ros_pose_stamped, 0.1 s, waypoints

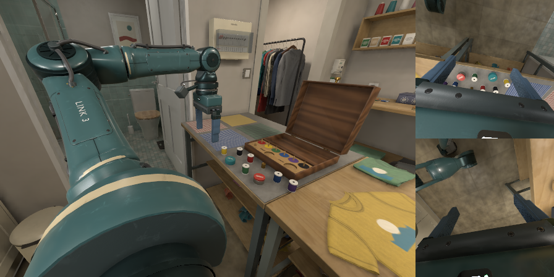R 249 -250 153, 0 1 -100, 99 -12 0, 110. L 267 518 213, 0 0 -100, 0 100 0, 110. Base. Head 65 25. Camera 68 84 410, 38 82 -42, 91 -42 0
right_pose: {position: {x: 0.2485, y: -0.2502, z: 0.1532}, orientation: {x: -0.749, y: -0.662, z: -0.004, w: 0.004}}
right_gripper: {position: 0.1100}
left_pose: {position: {x: 0.2667, y: 0.5176, z: 0.2133}, orientation: {x: 0.000, y: 1.000, z: 0.000, w: 0.000}}
left_gripper: {position: 0.1100}
base: {forward: 0.0000, left: 0.0000, turn_left: 0.000}
head: {pan: 1.134, tilt: 0.436}

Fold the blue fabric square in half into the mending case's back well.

right_pose: {position: {x: 0.2482, y: -0.2499, z: 0.1534}, orientation: {x: -0.746, y: -0.665, z: -0.005, w: 0.003}}
left_pose: {position: {x: 0.2668, y: 0.5171, z: 0.2136}, orientation: {x: 0.000, y: 1.000, z: 0.000, w: 0.001}}
base: {forward: 0.0051, left: 0.1047, turn_left: -0.002}
head: {pan: 1.128, tilt: 0.437}
